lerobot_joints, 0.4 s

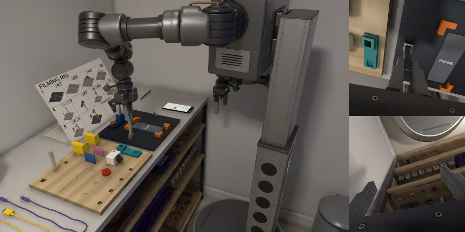R joints -27 6 -12 131 -1 -104 14, 226 -222 26, 0 0 -100, 0 100 0, 110. L joints 89 26 -120 100 -67 -1 -10, 466 236 122, -11 9 -99, 10 -99 -10, 11. Torso joints 877. Base. Camera -258 1043 703, 46 -75 -48, -86 -51 -2
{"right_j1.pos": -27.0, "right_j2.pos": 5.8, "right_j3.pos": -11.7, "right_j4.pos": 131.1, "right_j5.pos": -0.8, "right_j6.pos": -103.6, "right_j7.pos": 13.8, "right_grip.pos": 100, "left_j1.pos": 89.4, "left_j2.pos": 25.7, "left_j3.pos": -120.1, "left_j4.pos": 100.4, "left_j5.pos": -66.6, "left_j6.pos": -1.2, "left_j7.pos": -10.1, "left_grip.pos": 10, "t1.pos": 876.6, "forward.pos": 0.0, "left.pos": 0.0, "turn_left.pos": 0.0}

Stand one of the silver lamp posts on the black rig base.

{"right_j1.pos": -27.0, "right_j2.pos": 5.7, "right_j3.pos": -11.6, "right_j4.pos": 131.1, "right_j5.pos": -0.7, "right_j6.pos": -103.6, "right_j7.pos": 13.6, "right_grip.pos": 100, "left_j1.pos": 89.2, "left_j2.pos": 24.8, "left_j3.pos": -119.9, "left_j4.pos": 99.0, "left_j5.pos": -66.3, "left_j6.pos": -1.2, "left_j7.pos": -10.5, "left_grip.pos": 0, "t1.pos": 876.4, "forward.pos": 0.1, "left.pos": 0.0, "turn_left.pos": 0.0}
